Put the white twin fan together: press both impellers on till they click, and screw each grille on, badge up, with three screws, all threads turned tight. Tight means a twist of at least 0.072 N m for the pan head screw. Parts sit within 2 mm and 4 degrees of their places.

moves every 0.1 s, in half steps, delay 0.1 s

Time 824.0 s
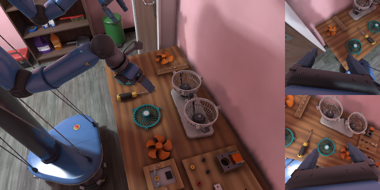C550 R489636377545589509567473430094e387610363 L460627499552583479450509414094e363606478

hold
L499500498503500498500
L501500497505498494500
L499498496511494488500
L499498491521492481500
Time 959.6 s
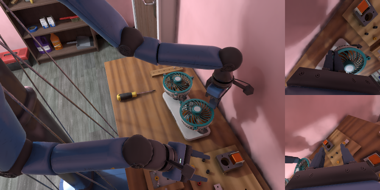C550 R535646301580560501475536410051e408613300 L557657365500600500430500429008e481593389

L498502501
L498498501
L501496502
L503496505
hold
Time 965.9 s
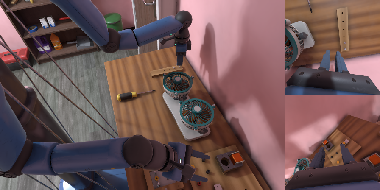C550 R535646301580560501475536410051e408613300 L532670444500600499503501600020e457610419

L485558546502466499500
L489544534503474501500
L493528522500482500500
L495514511500492500500
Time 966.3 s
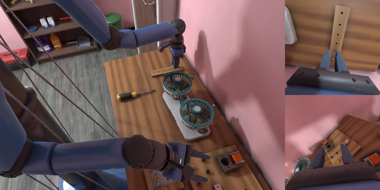C550 R535646301580561501475536410051e408613300 L529682453500600500478500598020e457609422

L499506506
L501500502502498499500
hold
L499500498500500500500
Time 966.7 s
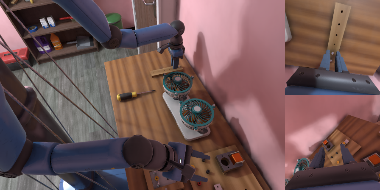C550 R535646301580560501475536410051e408613300 L529683454500600500475500597020e457609422

hold
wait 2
L501504502
L501510502
L501510502
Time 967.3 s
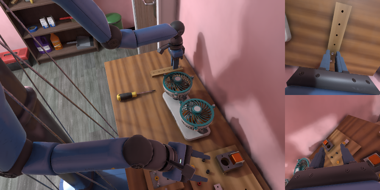C550 R535646301580560501475536410051e408613300 L529684454500600500475500597020e458609423

L500510500
hold
hold
L500500500500500500480
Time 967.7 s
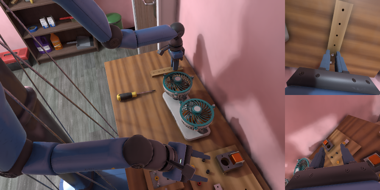C550 R535646301580560501475536410051e408613300 L529686454500600500475500597020e458609423

hold
hold
hold
hold
hold
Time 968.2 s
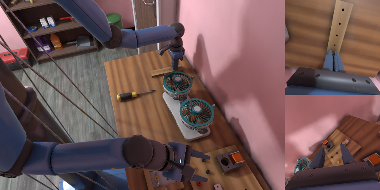C550 R535646301580560501475536410051e408613300 L529686454500600500475500597008e458609423

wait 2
L498490501
L500484500
L499488498
L499492496500496500500
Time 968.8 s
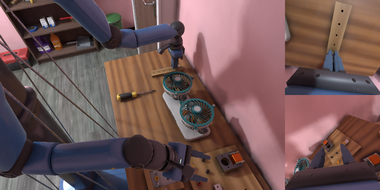C550 R535646301580560501475536410051e408613300 L529684454500600500475500597008e457609422

L499488488500490500500
L499478477500482500500
L499464462500470500500
L498450448500458500500
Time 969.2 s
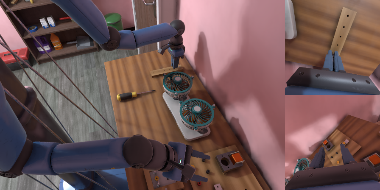C550 R535646301580561501475536410051e408613300 L529679449500600500462500592008e455610420

L498436436498448501500
L497430427498440501500
L498426422498436501500
L498424419498436501500
